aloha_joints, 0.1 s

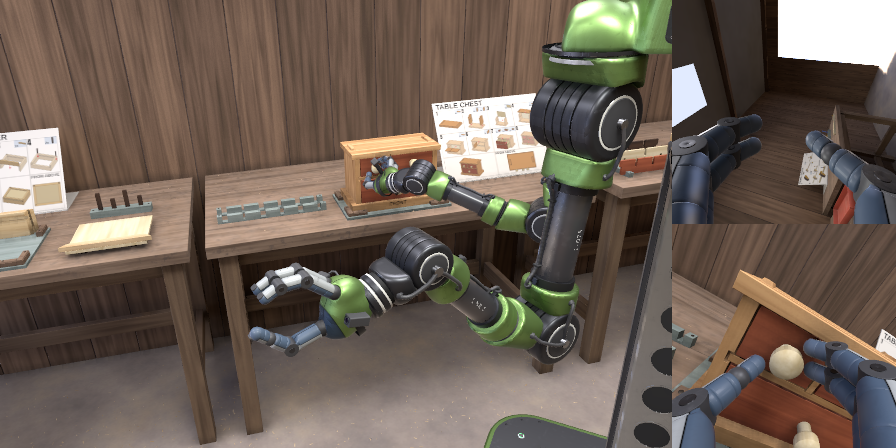R joints -4 6 104 -25 -46 86, 682 -320 954, 65 -76 0, -61 -53 59, 35, tips 0 -26 145, 12 26 147, -12 25 147. L joints 55 0 136 1 -71 0, 390 664 1114, 56 79 25, 15 21 -97, 40, tips 0 29 145, 12 -28 147, -12 -28 147. Torso joints 540. Base. Camera 28 1109 1489, 45 -79 -41, -88 -47 -5
[0.968, 0.004, 2.365, 0.011, -1.237, -0.007, 0.32, 0.000, 0.029, 0.145, 0.012, -0.028, 0.147, -0.012, -0.028, 0.147, -0.077, 0.107, 1.818, -0.436, -0.811, 1.508, 0.28, 0.000, -0.026, 0.145, 0.012, 0.026, 0.147, -0.012, 0.025, 0.147, 0.540, 0.000, 0.000, 0.000]

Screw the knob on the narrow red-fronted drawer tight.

[0.968, 0.003, 2.365, 0.011, -1.237, -0.007, 0.32, 0.000, 0.029, 0.145, 0.012, -0.028, 0.147, -0.012, -0.028, 0.147, -0.103, 0.087, 1.845, -0.464, -0.826, 1.535, 0.42, 0.000, -0.039, 0.146, 0.012, 0.038, 0.147, -0.012, 0.038, 0.147, 0.540, 0.000, 0.000, 0.000]
